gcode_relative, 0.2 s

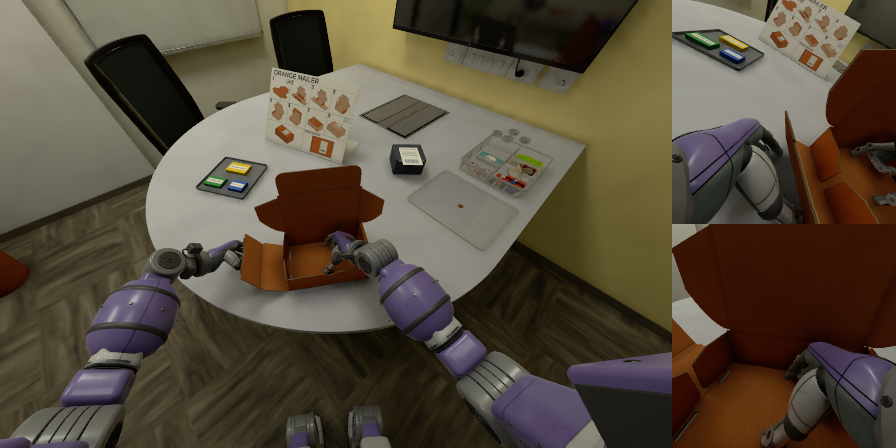R 479 -16 767, 2 51 -86, 100 -4 0, 50, tips 17 2 125, 15 91 125, 6 43 74, -10 40 66. L 473 182 781, -16 -80 -58, -95 -4 31, 52, tips 12 -1 124, 15 -92 125, 6 -44 75, -10 -40 66. Base. Head -6 52. Camera 136 -8 1361, 61 -6 -79, -11 -99 0

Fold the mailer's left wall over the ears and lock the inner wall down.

T1 G91 G1 X0.0 Y0.0 Z0.0 A0.0 B0.0 C0.0 S47.2
T1 M100 (index) -0.9 0.5 0.6
T2 G91 G1 X1.8 Y-13.0 Z19.4 A-5.5 B3.9 C0.4 S49.7
T2 M100 (thumb) 1.2 -0.3 -0.1
